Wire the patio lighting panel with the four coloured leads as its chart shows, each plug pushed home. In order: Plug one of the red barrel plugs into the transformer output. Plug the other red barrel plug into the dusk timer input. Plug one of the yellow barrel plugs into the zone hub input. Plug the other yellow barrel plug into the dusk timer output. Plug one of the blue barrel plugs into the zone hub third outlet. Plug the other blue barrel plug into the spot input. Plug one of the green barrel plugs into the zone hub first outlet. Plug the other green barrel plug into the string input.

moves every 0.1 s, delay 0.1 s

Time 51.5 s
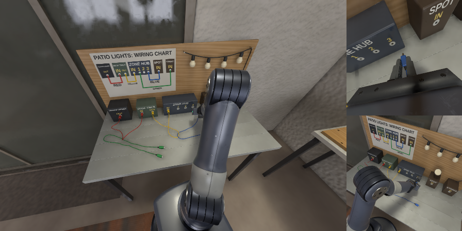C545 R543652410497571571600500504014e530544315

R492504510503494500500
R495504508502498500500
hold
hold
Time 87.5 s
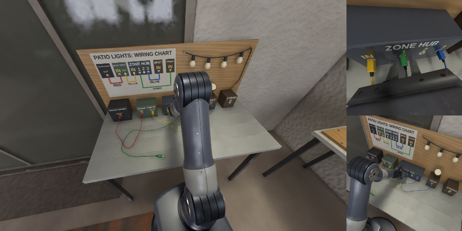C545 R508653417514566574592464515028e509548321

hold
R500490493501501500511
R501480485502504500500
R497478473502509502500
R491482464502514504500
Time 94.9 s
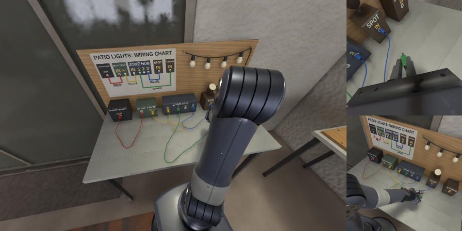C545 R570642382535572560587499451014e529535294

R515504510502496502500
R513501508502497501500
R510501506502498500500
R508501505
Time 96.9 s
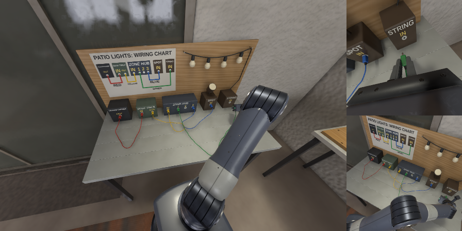C545 R613648417496567574600501505014e566561319

R506512523497494499500
R501508516499496500500
R499504508500498500500
R498501502
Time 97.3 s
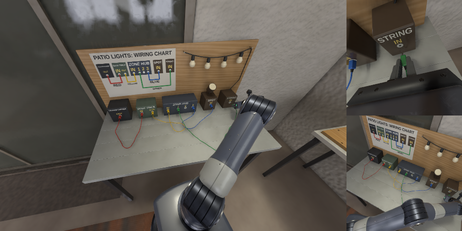C545 R618652427489570570599500515014e571574326

hold
R498500499500500500500
R499500499
hold
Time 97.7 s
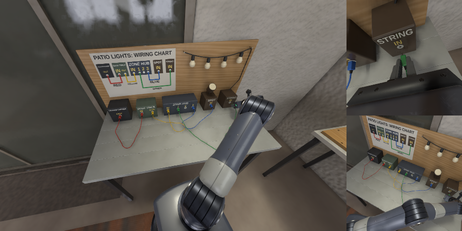C545 R618653428488570570599500516014e571575327

hold
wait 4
R496501504
R495501509
R495501509
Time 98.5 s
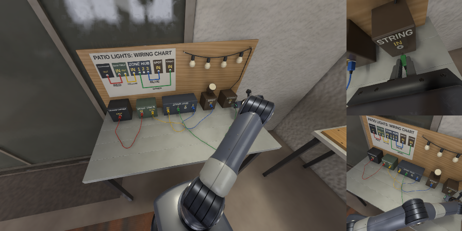C545 R617653429488571570599500516014e571576328

R497500507
R497500507
R497501507
R497500508
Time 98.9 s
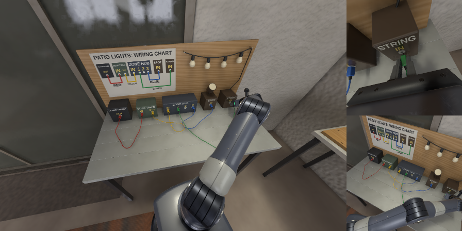C545 R616653433488571570599500516014e571578330

R498501510
R498501509
hold
R499501501
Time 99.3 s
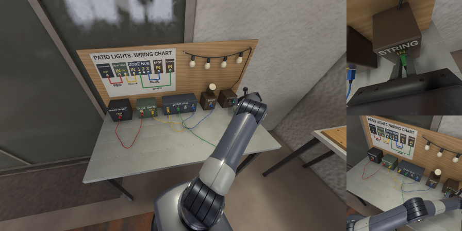C544 R616653436487571569598501517014e571581332

R500501497
hold
hold
R500501497500500500514
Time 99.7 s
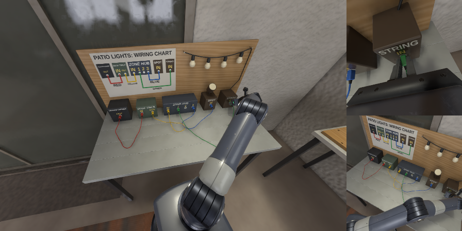C545 R616653436488571570599500517014e571580331

hold
R499500498
hold
hold
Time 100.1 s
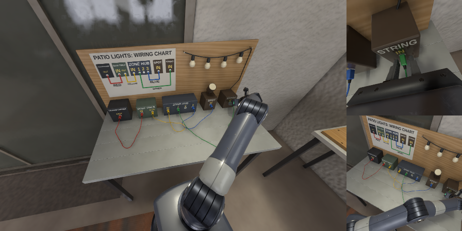C545 R616654435488571570599500517028e571580331

hold
R500490492500500500532
R500480485
R499470475
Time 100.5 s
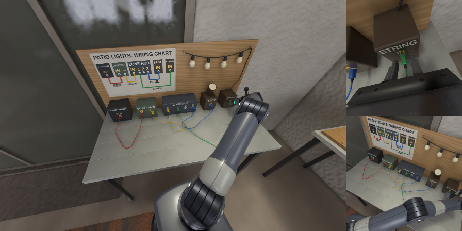C545 R617651433488571570599500517038e571579330

R495468467
R493467460
R491472459
R489474458
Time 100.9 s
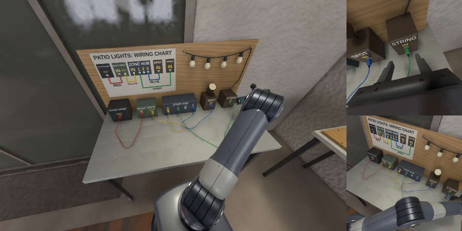C545 R615637419488570570599500517060e567564320

R489476458
R490479465
R492485473
R495493485
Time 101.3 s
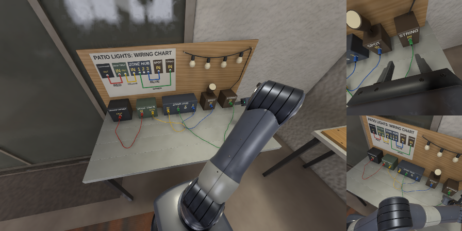C545 R611627404488570570599500517060e561550308

hold
hold
R498501500
hold
